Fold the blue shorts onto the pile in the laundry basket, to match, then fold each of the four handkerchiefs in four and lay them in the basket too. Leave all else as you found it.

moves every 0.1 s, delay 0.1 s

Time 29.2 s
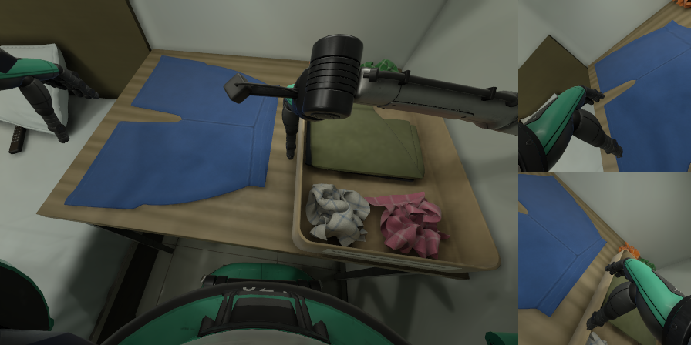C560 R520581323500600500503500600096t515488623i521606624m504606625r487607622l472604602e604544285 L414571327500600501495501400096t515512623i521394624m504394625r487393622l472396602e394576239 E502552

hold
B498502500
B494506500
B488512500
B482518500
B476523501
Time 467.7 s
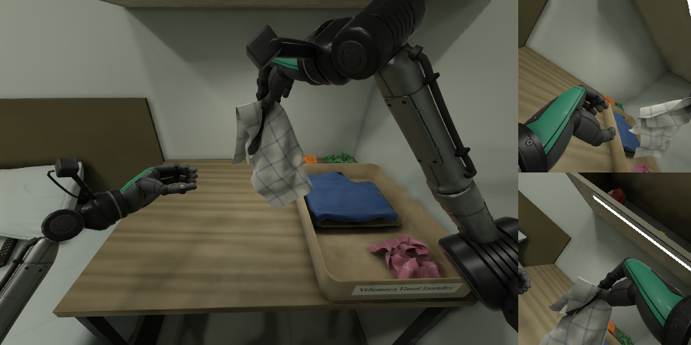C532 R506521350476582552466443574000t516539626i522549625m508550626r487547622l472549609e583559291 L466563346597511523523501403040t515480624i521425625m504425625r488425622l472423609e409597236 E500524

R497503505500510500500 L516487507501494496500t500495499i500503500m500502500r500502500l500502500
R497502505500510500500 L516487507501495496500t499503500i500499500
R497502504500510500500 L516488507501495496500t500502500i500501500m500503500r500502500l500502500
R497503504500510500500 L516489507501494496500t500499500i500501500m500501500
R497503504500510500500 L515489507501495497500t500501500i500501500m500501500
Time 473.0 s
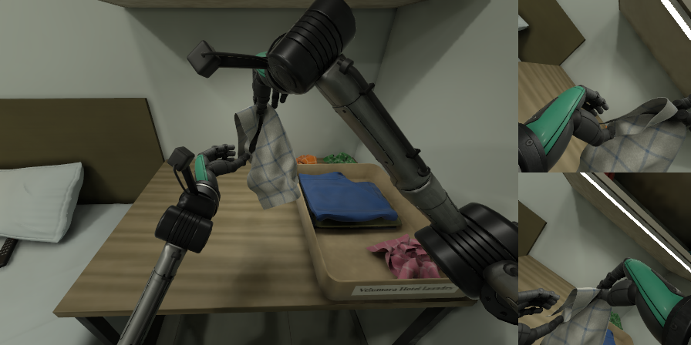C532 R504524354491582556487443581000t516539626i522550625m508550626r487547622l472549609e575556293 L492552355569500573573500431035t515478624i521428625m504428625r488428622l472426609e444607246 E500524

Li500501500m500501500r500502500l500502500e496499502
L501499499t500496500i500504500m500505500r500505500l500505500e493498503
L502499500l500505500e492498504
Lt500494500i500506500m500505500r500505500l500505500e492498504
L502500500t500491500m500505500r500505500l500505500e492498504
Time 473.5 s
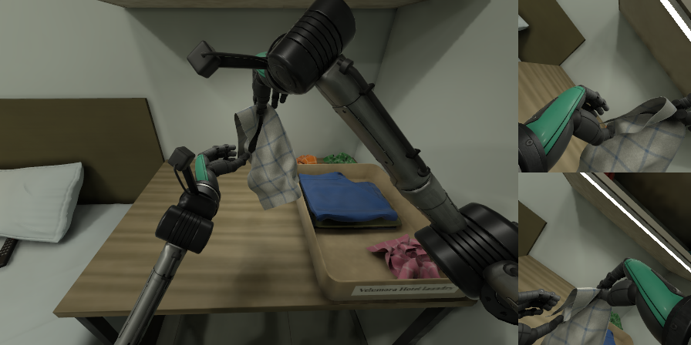C532 R504524354491582556487443581000t516539626i522550625m508550626r487547622l472549609e575556293 L492552355568500573573500432029t515476624i521431625m504432625r488432622l472430609e442606247 E500524

Lt500497500i500504500m500505500r500505500l500505500e492497504
Lt500498500i500505500m500505500r500504500l500504500
Lt500498500
hold
Li500505500m500505500r500505500l500505500
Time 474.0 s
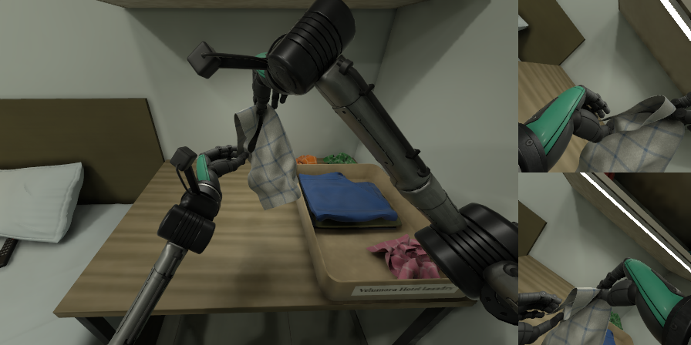C532 R504524354491582556487443581000t516539626i522550625m508550626r487547622l472549609e575556293 L493552355569500573573500431016t515470624i521438625m504439625r488438622l472436609e439605249 E500524

Lt500497500
Li500505500m500505500r500505500l500505500
Lt500497501i500505500m500505500r500505500l500505500
Lt500497500i500505500m500505500r500505500l500505500
Lt499496500i500505500m500505500r500505500l500505500
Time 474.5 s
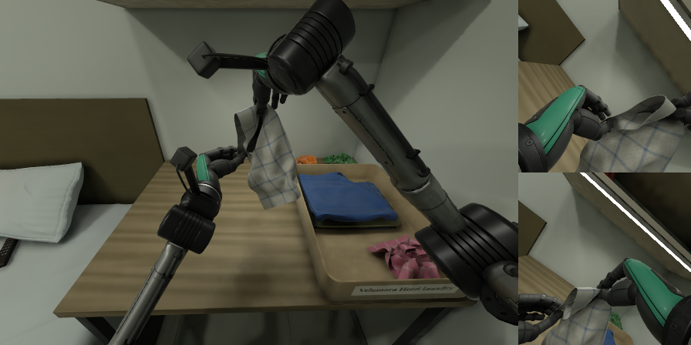C532 R504524354491582556487443581000t516539626i522550625m508550626r487547622l472549609e575556293 L493552355569500573573500431006t516466624i521444626m504445625r488444622l472442609e439605249 E500524

Lt499495500i500506500m500505500r500505500l500505500
Li500506499m500505500r500505500l500505500
Lt500495500r500504500
Lt500493500
Li500502499
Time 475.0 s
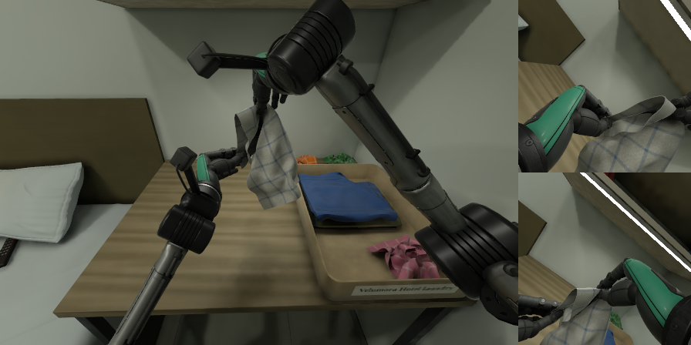C532 R504524354491582556487443581000t516539626i522550625m508550626r487547622l472549609e575556293 L493552355569500573573500431000t514463625i521450626m504451626r487452622l472450609e439605249 E500524

Lt502482493i499510496m501506497
Lt504469485i498518492m501510494
Lt506460477i497524488m501513492
hold
hold
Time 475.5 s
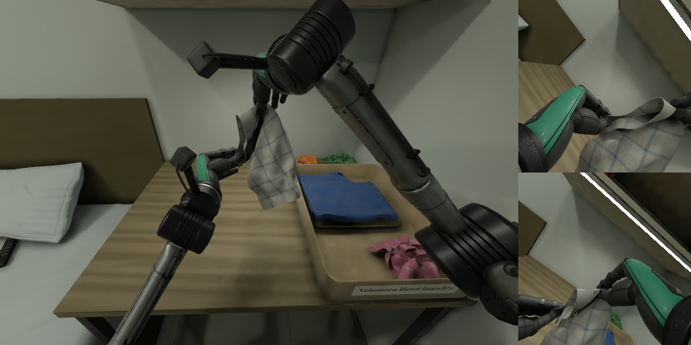C532 R504524354491582556487443581000t516539626i522550625m508550626r487547622l472549609e575556293 L493552355569500573573500431000t513459625i521450626m504452626r487453622l472451609e439605249 E500524

Lt507464480
hold
hold
hold
hold
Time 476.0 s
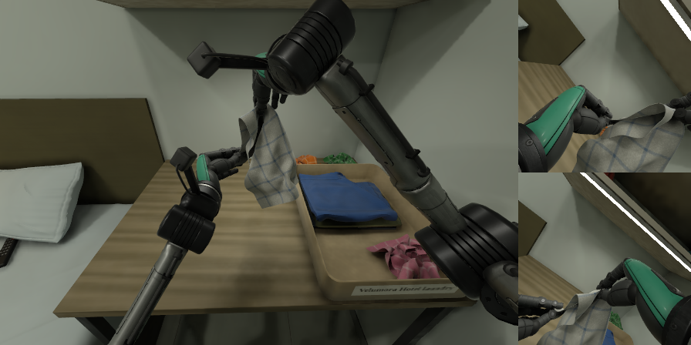C532 R504524354491582556487443581000t516539626i522550625m508550626r487547622l472549609e575556293 L493552355569500573573500431000t513456623i521450626m505450627r487453622l472451609e439605249 E500524

hold
hold
hold
hold
hold
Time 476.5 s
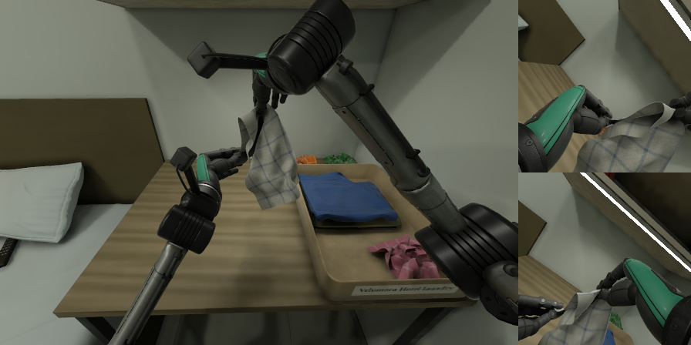C532 R504524354491582556487443581000t516539626i522550625m508550626r487547622l472549609e575556293 L493552355569500573573500431000t513456623i521450626m505450627r487453622l472451609e439605249 E500524

hold
hold
hold
hold
Rt504541478i496478489 L497498499500501501500
R501499500t502532485i497484493m497490495r500501500l500501500 L494495499499503503500
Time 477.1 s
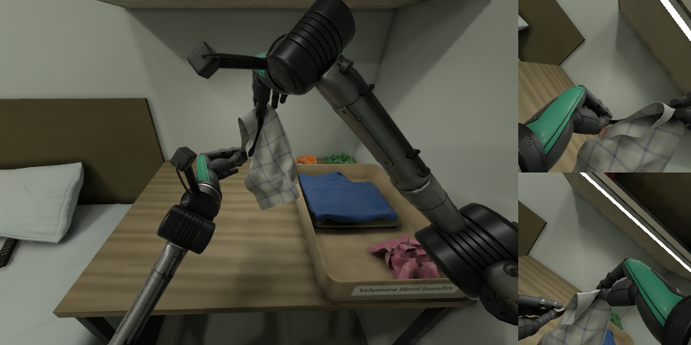C532 R504524354491582556487443581000t516539626i522550625m508550626r487547622l472549609e575556293 L493552355569500573573500431000t513456623i521450626m505450627r487453622l472451609e439605249 E500524

R502498500t500511495i499499498m496501498r500508500l499507500 L493494499498504504500
Rt499504499i499501500m497501499r500505500l500505500 L492494500498504504500
R502498500t499497499i499508500m498508499r500509500l500508500 L492494500498504504500
R503499500t500502499i499505500m499504500r500501500l501502500 L493494499498504505500
R511501499498499503500t501496499i499510498m499508500r500506500l500506500 L493492499498506508500e474486511
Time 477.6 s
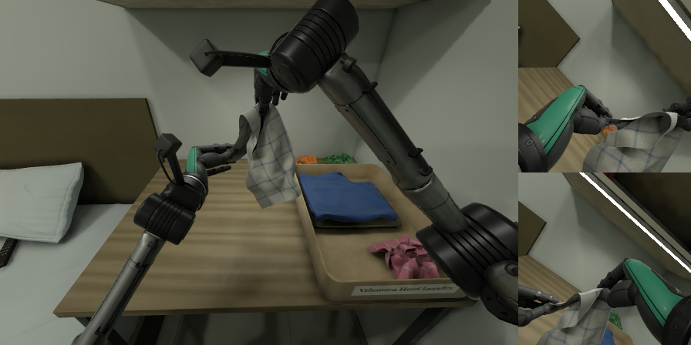C532 R505524354491582556487443581000t515538625i521553626m504554625r487555622l472556609e576556293 L489550355573507568568503426000t513456623i521450626m505450627r487453622l472451609e431602252 E500524

R519503498495496507500t500499499i500503499m500501500r500501500l500502500 L492490499498507511500e468481514
R523504499494495510500t500493500i500506500m500506500r500507500l500507500 L491489499498508512500
R524505499494495510500t500497500i500502501m500502500r500504500l500504500 L492488499498508512500
R523505499494495510500t500492500i500507500m500508500r500509500l500508500 L492488499498508513500
R523505499494495509500t500497500i500502500m500502500r500503500l500503500 L492489499498508513500
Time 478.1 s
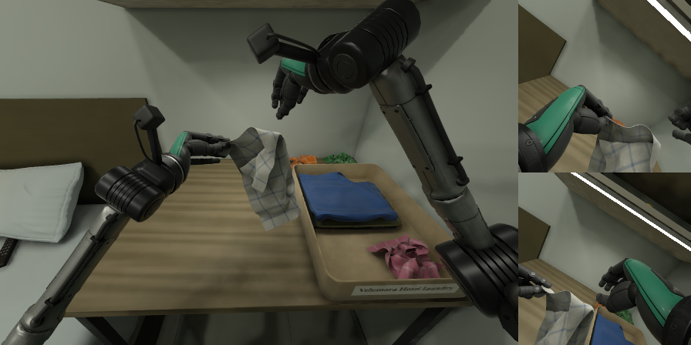C532 R515526353475584548489448585012t515533624i521561625m504560625r487561622l472563609e582561290 L485545354578525557556512418000t513455623i521450626m505450627r488453622l472451609e417593258 E500524

R523506499494495509500t500493500i500506500m500507500r500507500l500507500 L491489500497508513500
R523505499494495510500t500498500i500502500m500502500r500502500l500502500 L492489500497508513500
R523505499494495510500t500493500i500507500m500508500r500507500l500507500 L492489499498508513500
R522506499494496510500t500493500i500506500m500507500r500506500l500506500 L493489499498508512500
R516513498494498511500 L494487499500506512500
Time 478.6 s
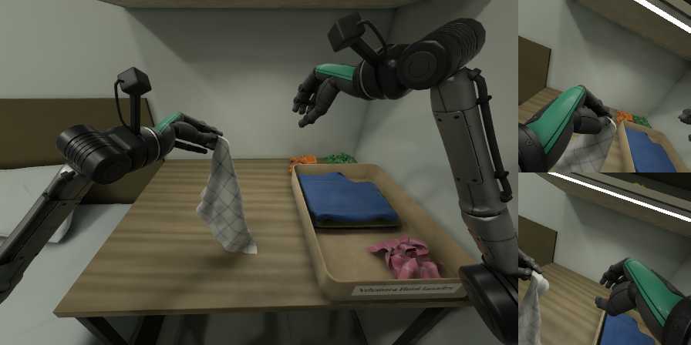C532 R526528352456583535489456589028t515526624i521568625m504569625r487569622l472571609e590568284 L481540353577545545540520411000t513455623i521450626m505449627r488453622l472451609e406580264 E500524

R509519498494499512500m500502500 L497487498502504512500
R506522498494500513500i500501500 L498487498503503513500
R506522498494501514500 L498488499503503513500
R505523498494501514500 L498487499503503512500
R505523498494501513500 L499487498503503512500
